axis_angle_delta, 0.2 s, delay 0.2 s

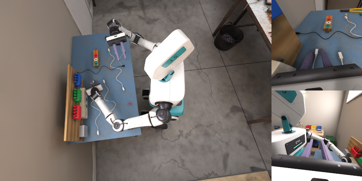R 346 -92 1171, -35 92 -15, 93 34 -10, 34. L 653 -63 778, 39 -67 -63, -86 -51 0, 34. Base. Camera 199 414 1949, 4 -35 -94, -100 -9 -2

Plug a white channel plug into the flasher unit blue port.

right position: 0.0 0.0 0.0; rotation: 0.78 0.51 0.37 0.1
left position: 0.0 0.0 0.1; rotation: 0.08 -0.08 0.99 0.3; gripper: 0.0
base: 0.0 0.0 0.0
